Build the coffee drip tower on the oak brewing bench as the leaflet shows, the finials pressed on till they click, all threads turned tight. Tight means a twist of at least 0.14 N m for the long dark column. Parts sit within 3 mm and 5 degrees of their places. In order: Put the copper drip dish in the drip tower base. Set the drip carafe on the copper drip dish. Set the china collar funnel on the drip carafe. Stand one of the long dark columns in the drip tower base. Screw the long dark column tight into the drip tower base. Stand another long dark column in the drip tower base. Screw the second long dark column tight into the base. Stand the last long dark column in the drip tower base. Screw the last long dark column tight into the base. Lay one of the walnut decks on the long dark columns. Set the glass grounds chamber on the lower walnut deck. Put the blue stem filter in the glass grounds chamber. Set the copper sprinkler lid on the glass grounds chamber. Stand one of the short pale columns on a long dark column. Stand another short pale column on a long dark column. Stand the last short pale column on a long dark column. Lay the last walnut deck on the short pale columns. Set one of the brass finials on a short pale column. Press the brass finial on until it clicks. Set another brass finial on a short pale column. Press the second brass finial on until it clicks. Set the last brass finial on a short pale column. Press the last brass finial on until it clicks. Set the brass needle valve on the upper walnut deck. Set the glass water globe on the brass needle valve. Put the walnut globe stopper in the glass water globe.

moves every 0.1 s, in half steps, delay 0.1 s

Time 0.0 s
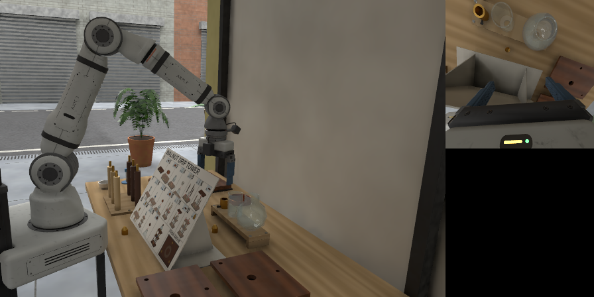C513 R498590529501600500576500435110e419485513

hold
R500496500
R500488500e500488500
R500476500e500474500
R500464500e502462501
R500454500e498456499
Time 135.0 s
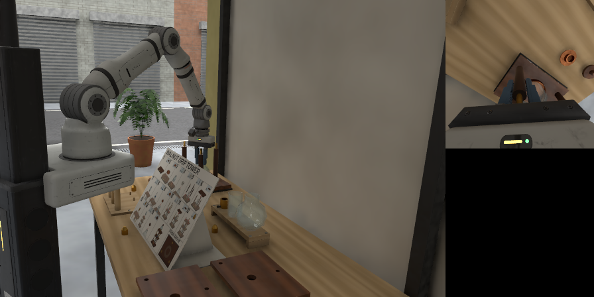C513 R480610649500600500407500536030e446481599

R498500499500494500500
R499500497500454500500
R501500498500410500500
R500498500500386500500
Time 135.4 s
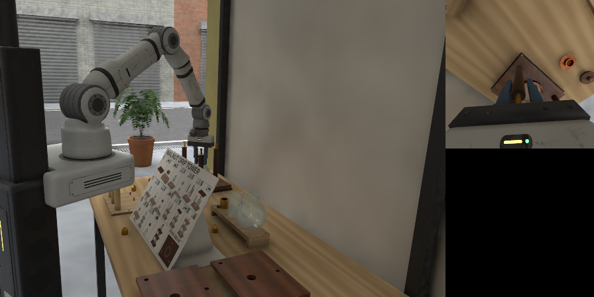C513 R480610649501600501400501507031e446481599

R500498500499382502500
R500500500499382502500
R500500500500382500500
R500500500500382500500
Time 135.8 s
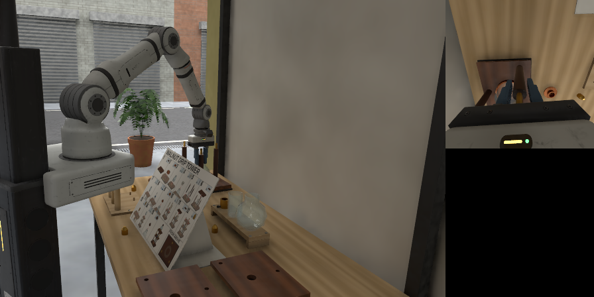C513 R480610649500600500421500439031e446481599

R500498500500382500500
R500500500500382500500
R500500500500382500500
R498500499500382500500
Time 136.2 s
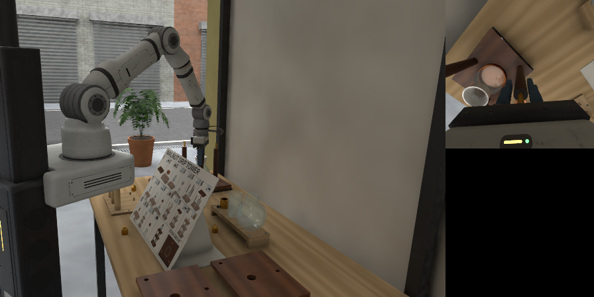C513 R480610650501600501503501400031e446481599

R498498499500382500500
R501498498500382500500
R501500498498382499500
R500500500498382499500
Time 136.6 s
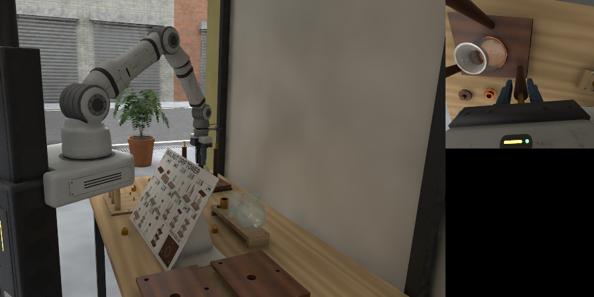C513 R480610649501600501569500428031e446481598

R499500502499382502500
R500498500499382502500
R501500498500382500500
R500500500500382500500
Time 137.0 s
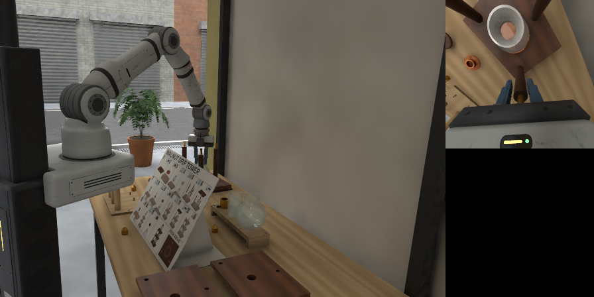C513 R480610649500600500599500513031e446481599

R500500500500382500500
R500500500500382500500
R498498499500382500500
R498498499500382500500
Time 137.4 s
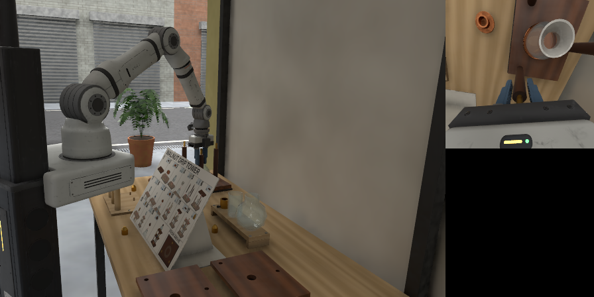C513 R480610649500600500565500576031e446481599

R500498500500382500500
R500500500500382500500
R500500500500382500500
R500500500500380500500
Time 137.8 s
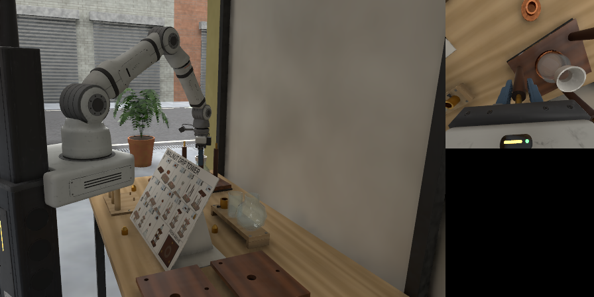C513 R480610649501600500487500599031e446481599

R500500500500388500500
R500500500500428500500
R500500500500472500500
hold
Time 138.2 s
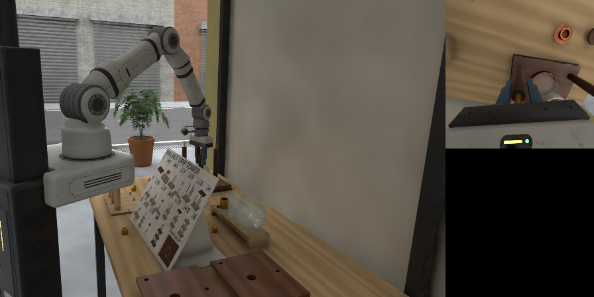C513 R480610649501600500431500572031e446481599

hold
R501498498500500500486
hold
hold
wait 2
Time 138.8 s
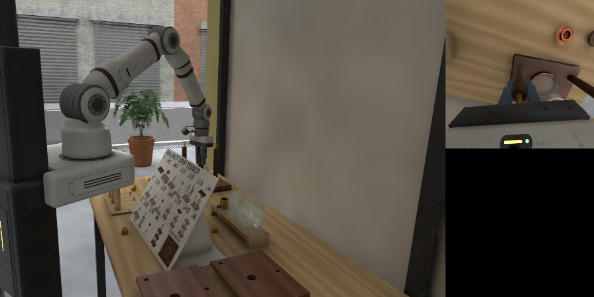C513 R480610649501600500430500572024e446481598

hold
R496500502500508500500
R496500502500548500500
R496500502500590500500
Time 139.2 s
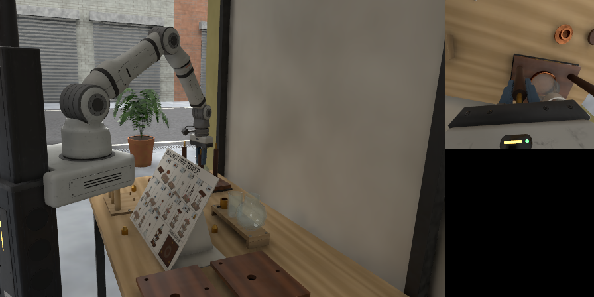C513 R480610649501600500440500580023e446481598

R496500502500614500500
R496500502500618500500
R496500502500618500500
R496500502501620498500
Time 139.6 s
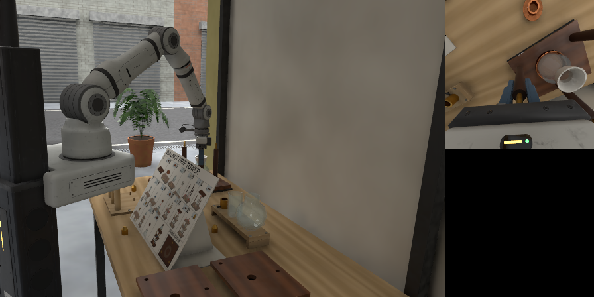C513 R480610649500600500505500600023e446481598

R496500502501620498500
R496500502500620500500
R496500502500620500500
R496500502500620500500
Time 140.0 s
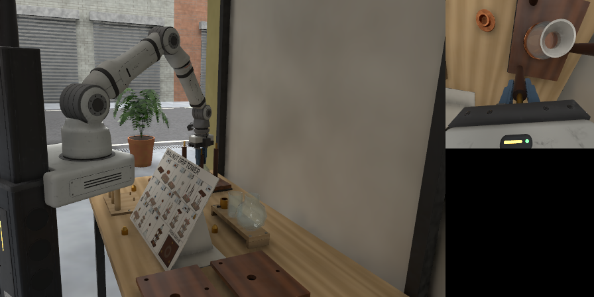C513 R480610649501600500578499563023e446481598

R496500502500620500500
R496500502500620500500
R498500503500620500500
R498500503501620498500
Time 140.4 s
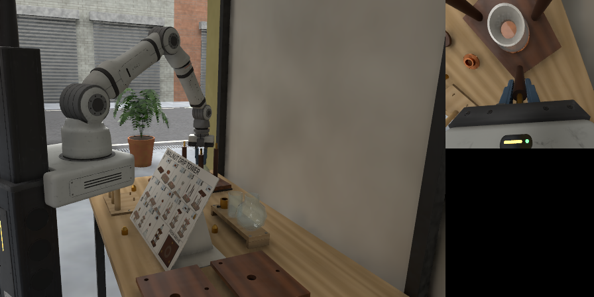C513 R480610649500600500599500484023e446481598

R498498503501620498500
R498498503501618498500
R498498503501618498500
R498498503501620498500
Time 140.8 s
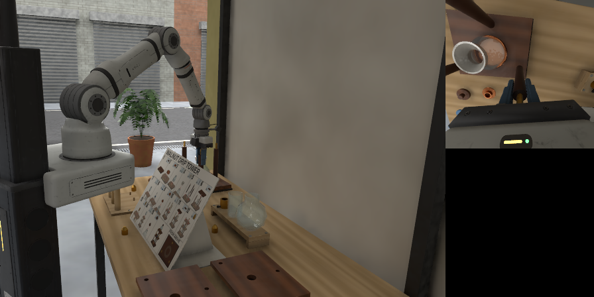C513 R480610649500600500555500416023e446481598

R498498503501620498500
R498498503501620498500
R498498503501620498500
R496498502500620500500
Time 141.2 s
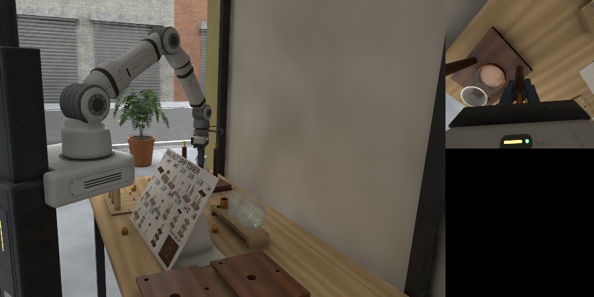C513 R480610649500600500474500403023e446481599

R496498502500620500500
R496498502500620500500
R498498503500620500500
R496498502501620498500
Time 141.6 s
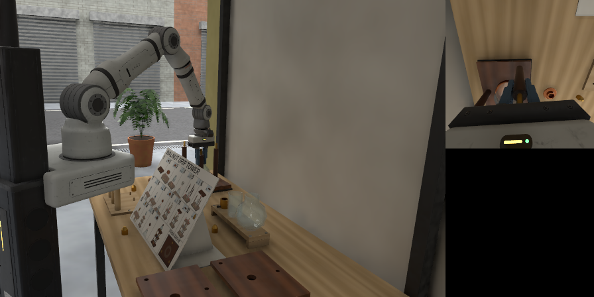C513 R480610649500600500407500464023e446481599

R497498501501620498500
R499498502500612500510
R496498502500574500508
hold
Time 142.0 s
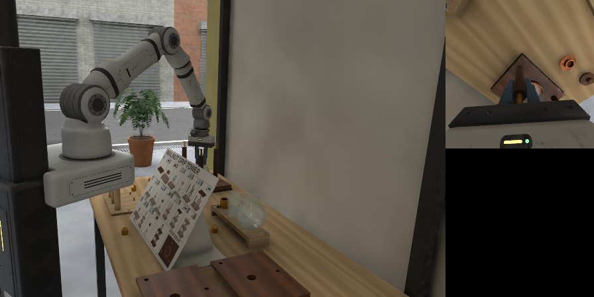C513 R480610649500600500406500535031e446481599

hold
R501500498500492500500
R501500498500454500500
R500498500500412500500
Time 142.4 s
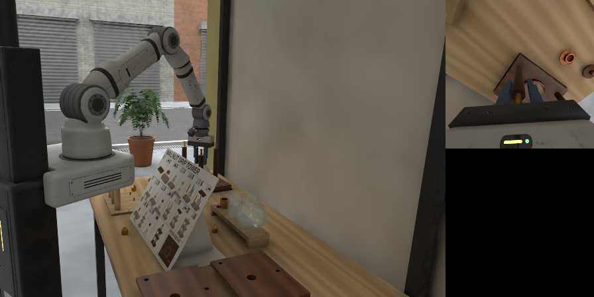C513 R480610649500600500405500532031e446481599

R500498500500388500500
R500500500500382500500
R500500500500382500500
R500500500500382500500
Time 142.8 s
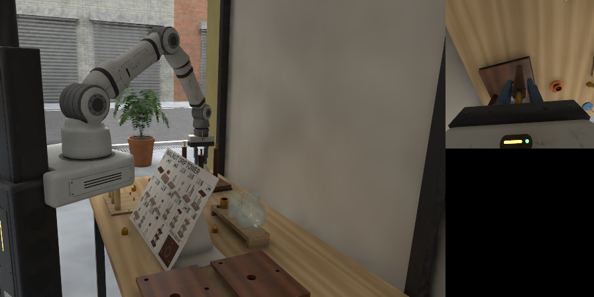C513 R480610649501600500410501456031e446481599

R500498500500382500500
R501500498499382502500
R501500498499382502500
R500500500500382500500
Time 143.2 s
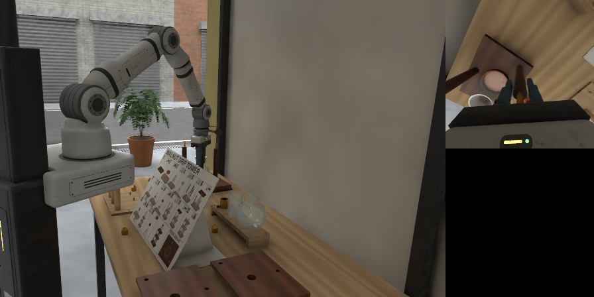C513 R480610649500600500472500404031e446481599

R500498500500382500500
R498498499500382500500
R500500500500382500500
R500500500500382500500
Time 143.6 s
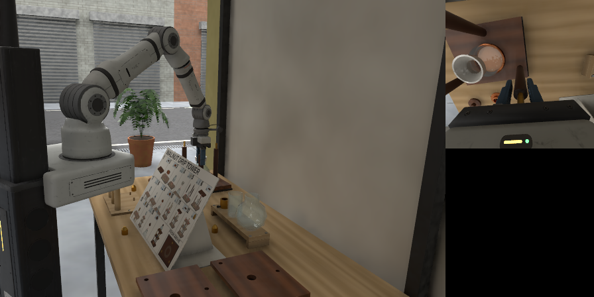C513 R480610649501600501561500421031e446481598

R500500500500380500500
R500500500500380500500
R500500500500382500500
R500500500498382499500
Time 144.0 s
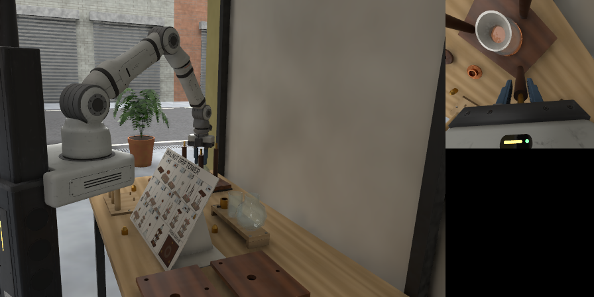C513 R480610649500600501600500493031e446481598

R500498500498382499500
R500498500500382500500
R500498500500382500500
R498500499500382500500
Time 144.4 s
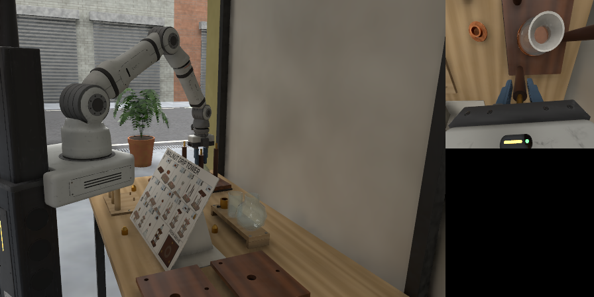C513 R480610649501600500572499569031e446481599

R498500499500382500500
R500500500500382500500
R501500498500382500500
R500500500500382500500
